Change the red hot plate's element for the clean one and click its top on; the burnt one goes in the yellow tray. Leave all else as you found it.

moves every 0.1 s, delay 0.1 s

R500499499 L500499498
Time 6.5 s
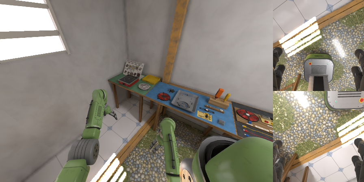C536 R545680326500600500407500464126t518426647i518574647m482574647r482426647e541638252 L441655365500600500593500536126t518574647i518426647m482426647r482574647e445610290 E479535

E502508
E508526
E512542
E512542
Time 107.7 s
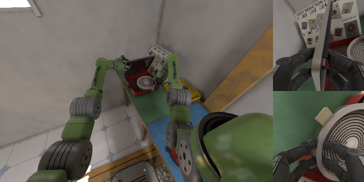C546 R543637405469595510411468531004t519492646i518512647m482510647r482490646e552588320 L484600424560537571552549430001t519511645i518494644m482493643r482510644e448582302 E480546

R481502534
R485506527
R491508515
R496507504r500535476
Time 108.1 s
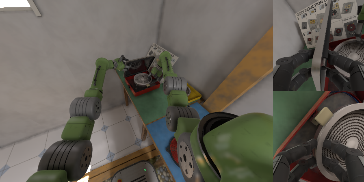C546 R536640419470595510411468532004t519492646i518512647m482510647r482490646e549580333 L484600424560537571552549430001t519511645i518494644m482493643r482510644e448582302 E480546

R499504498
hold
hold
hold
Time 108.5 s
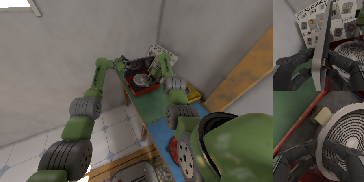C546 R535642420470595511411468532004t519492646i518512647m482510647r482490646e548580335 L484600424560537571552549430001t519511645i518494644m482493643r482510644e448582302 E480546

R500498497
R500501497501499500500
R499503497
R499503496
R500502496
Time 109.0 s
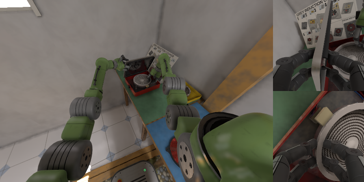C546 R535644420470595511410468531004t519492646i518512647m482510647r482490646e548581335 L484600424560537571552549430001t519511645i518494644m482493643r482510644e448582302 E480546

R500503497
R499503497
R499502497
R499503497
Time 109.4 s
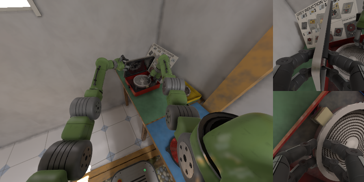C546 R535646420470595511410468531004t519492646i518512647m482510647r482490646e548582335 L484600424560537571552549430001t519511645i518494644m482493643r482510644e448582302 E480546

R500503497
R500502496
R501503496
R501503496
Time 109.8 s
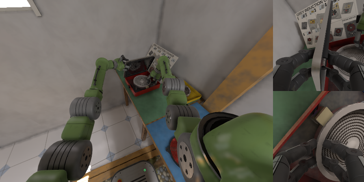C546 R535648420470595511410468531004t519492646i518512647m482510647r482490646e548583335 L484600424560537571552549430001t519511645i518494644m482493643r482510644e448582302 E480546

R501503496
R501502496
Re499506503
Re499506503
